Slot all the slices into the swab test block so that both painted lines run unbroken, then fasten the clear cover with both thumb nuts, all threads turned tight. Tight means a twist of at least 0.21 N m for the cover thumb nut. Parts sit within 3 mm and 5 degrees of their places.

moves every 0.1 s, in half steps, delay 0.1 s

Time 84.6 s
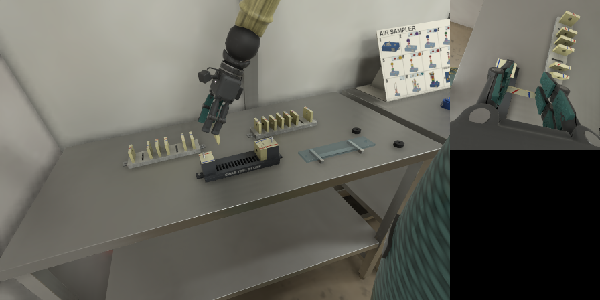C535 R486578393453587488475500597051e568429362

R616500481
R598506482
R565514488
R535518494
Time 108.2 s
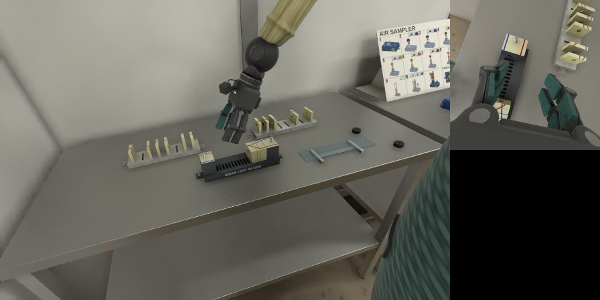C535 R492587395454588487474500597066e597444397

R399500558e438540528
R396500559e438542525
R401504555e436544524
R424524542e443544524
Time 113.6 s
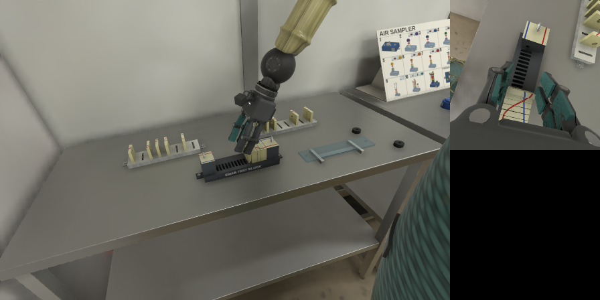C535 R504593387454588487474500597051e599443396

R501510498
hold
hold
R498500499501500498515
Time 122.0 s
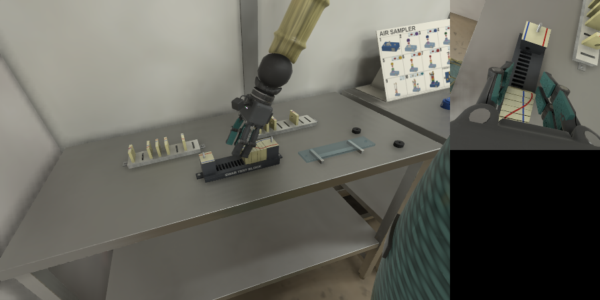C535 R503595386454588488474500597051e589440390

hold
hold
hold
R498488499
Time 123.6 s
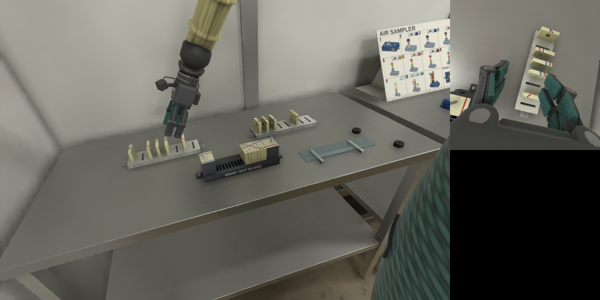C535 R449584405455588487474501596066e542443363

R433548524
R466560514
R489554507
R500534503
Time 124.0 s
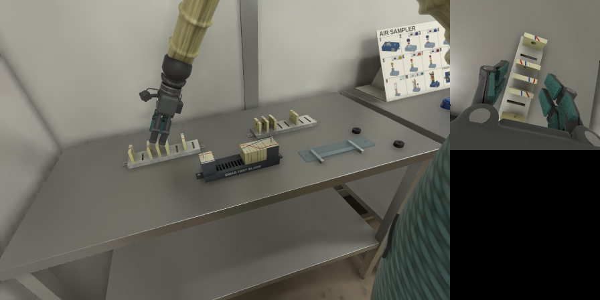C535 R436595410454588487474500596066e529456368

R503514500
hold
hold
hold
hold
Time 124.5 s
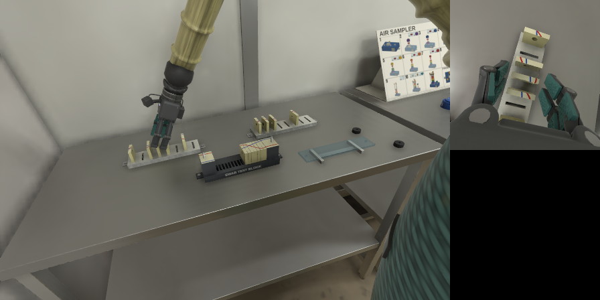C535 R436597410454588488474500597066e529457369

R502500501
hold
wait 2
R500500500500500500460
R500500500500500500460
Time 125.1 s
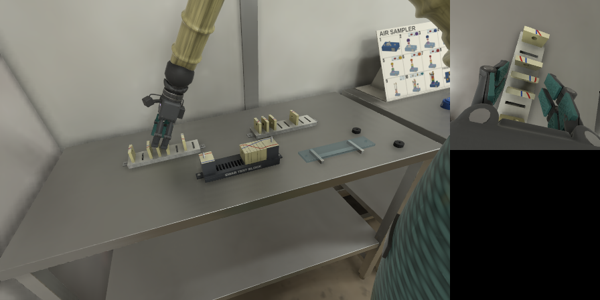C535 R436597410454588488474500597066e529457370

R500500500500500500460
R500498500500500500460
R501500498500500500490
R501500498500500500490
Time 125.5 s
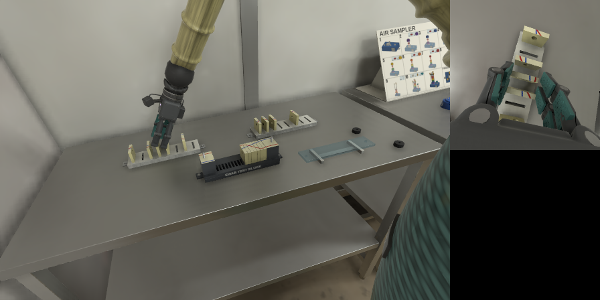C535 R436597410454588488474500597051e529457370

R500488500500500500490
R500470500
R502442497
R508414493
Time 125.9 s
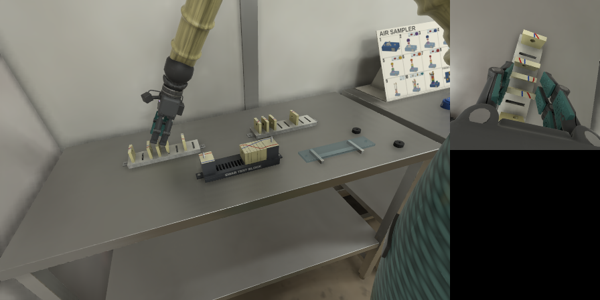C535 R436593410454588488474500597051e530456368

R531416486
R570448471
R598480462
R606494458
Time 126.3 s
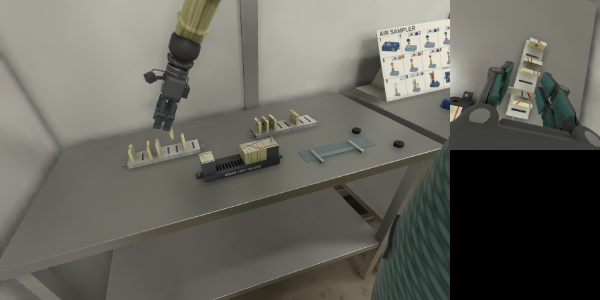C535 R450578404453588488474499597051e544441361

R607500457
R606502455
R607502457
R609502458
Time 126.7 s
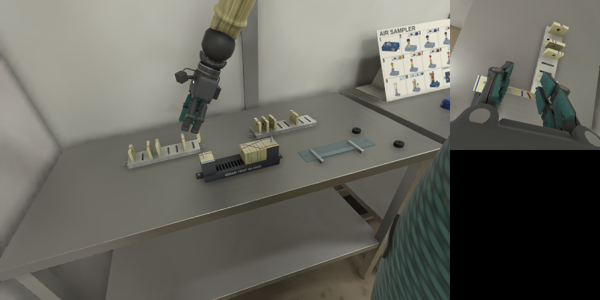C535 R473578395453587488474499597051e563432364

R606500458
R603500459
R587506463500500497500
R560516475
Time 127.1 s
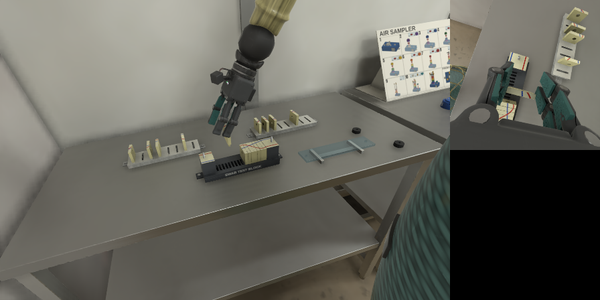C535 R495578387453587488475500597051e582427367

R530516488
R509510495
hold
hold
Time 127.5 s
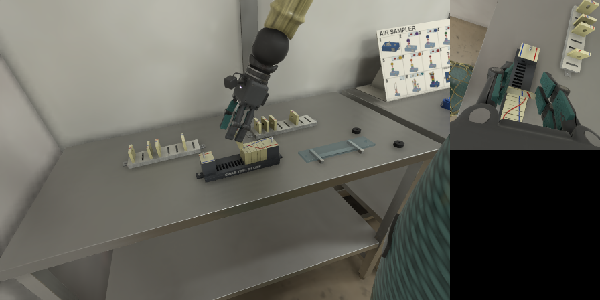C535 R499580385454588488474500597051e585427369

hold
R502512501
R502524501
R502534501
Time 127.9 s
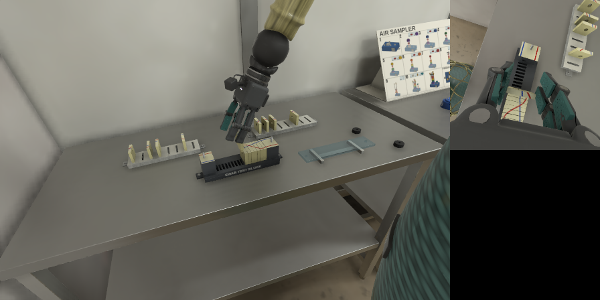C535 R499583385454588488474500597051e585429372

R502538501
R502534501
R501526498
R501514498
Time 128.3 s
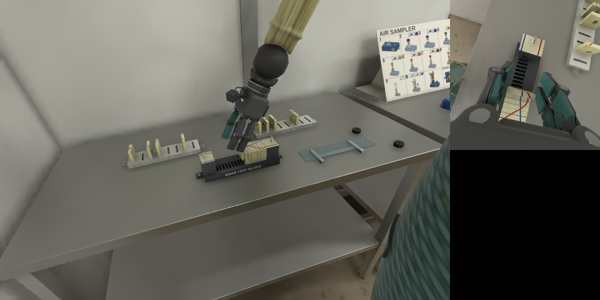C535 R500590385454588488474500597051e585434381

hold
hold
hold
hold
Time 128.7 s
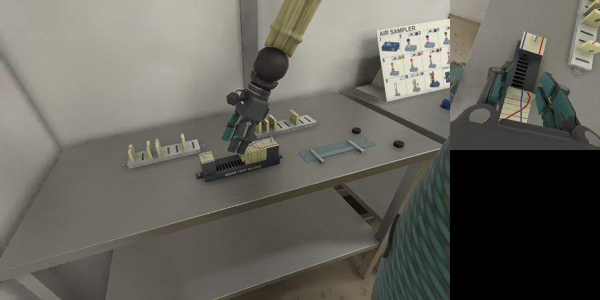C535 R500591385454588488474500597051e586436384

hold
R500500497
hold
R498500499
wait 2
R500500500
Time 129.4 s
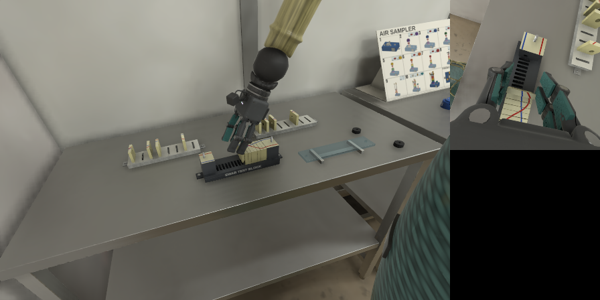C535 R500591385454588488474500597051e586436384

R502504501
R502510501
R500514500
R500516500
R500516500
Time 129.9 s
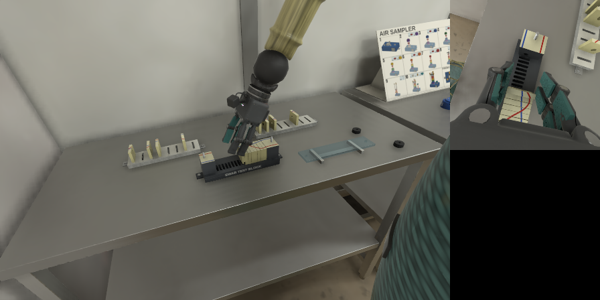C535 R500594385454588488474500597051e586439388

R500510500
hold
hold
R498500499500500500515
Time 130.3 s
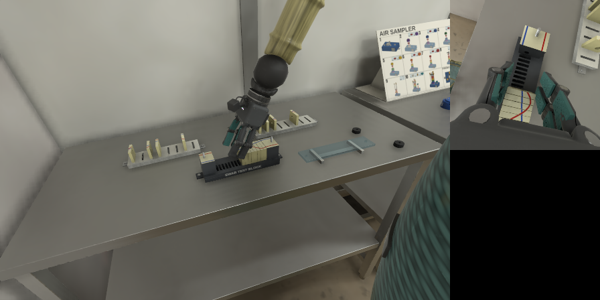C535 R500596385454588488474500597051e586440390

hold
hold
hold
R501496498
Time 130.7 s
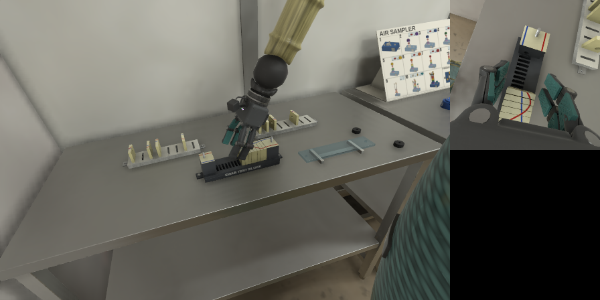C535 R500596385454588487474500597066e586440390

R500478500
R493458499
R459448504
R423452511
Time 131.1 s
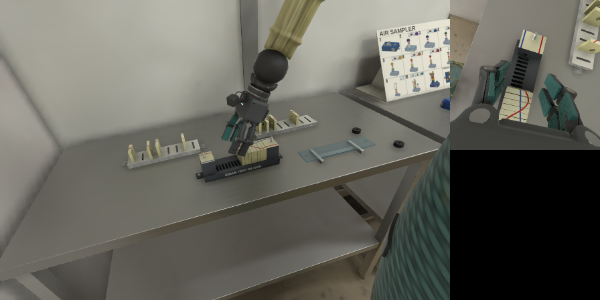C535 R498589386454588487474500597066e582433379

R397472519
R384492522
R383500523
R382500522
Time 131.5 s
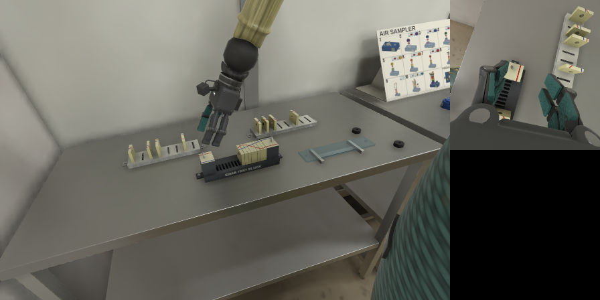C535 R475584390455588487474501597066e559434365

R380500521
R380500521
R382500522
R382500522
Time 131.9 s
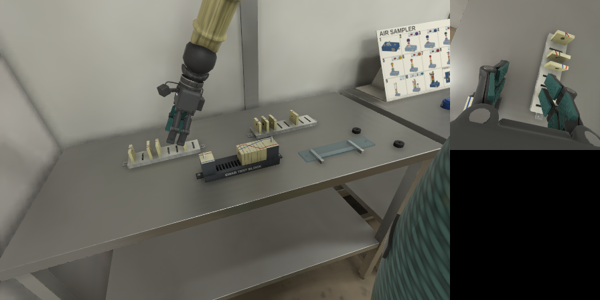C535 R449584394455588487474501597066e538443358

R380500524
R380500524
R382502522e424564481
R389508523
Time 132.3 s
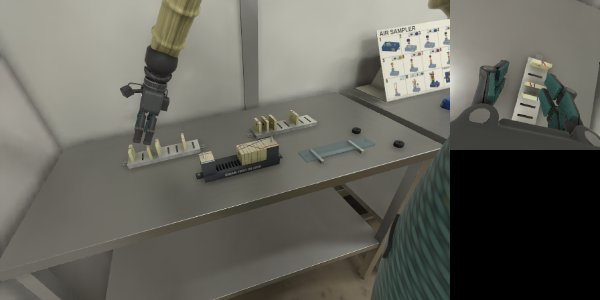C535 R426584398455588487474501597066e525452353

R419534516
R455558513
R481556508
R496542505
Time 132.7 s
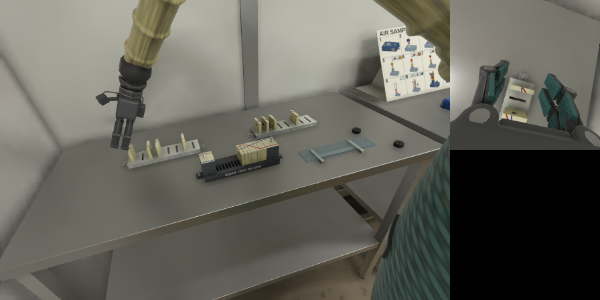C535 R407593402455588487474501597066e511468354

R502524501
hold
hold
hold
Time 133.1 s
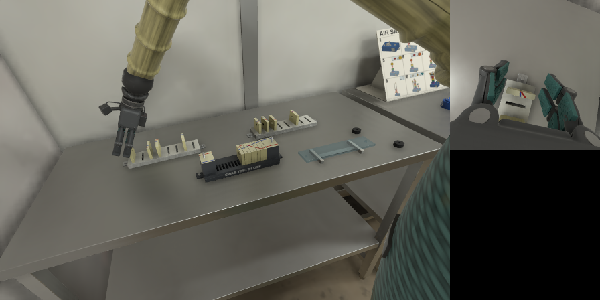C535 R407597402454588488474500597066e510470356

hold
hold
R500500500500500500460
R500500500500500500460
R501500498500500500460
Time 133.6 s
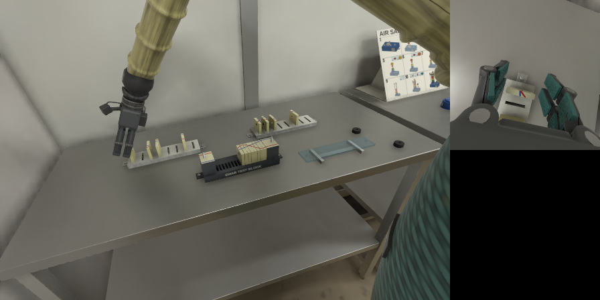C535 R407597402454588488474500597062e511470356

R501498498500500500460
R500500500500500500490
R500500500500500500490
R500488500500500500490
R500468500
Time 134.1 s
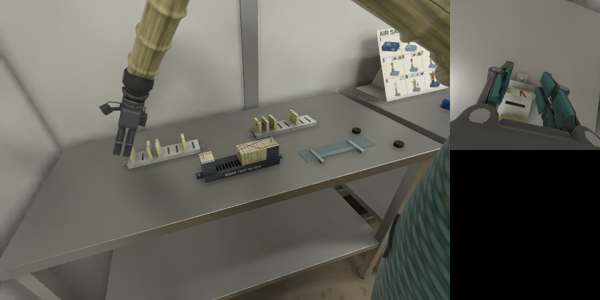C535 R407597402454588487474500597051e511469356

R503438500e521466489
R507410498e536450490
R531406493
R568428484
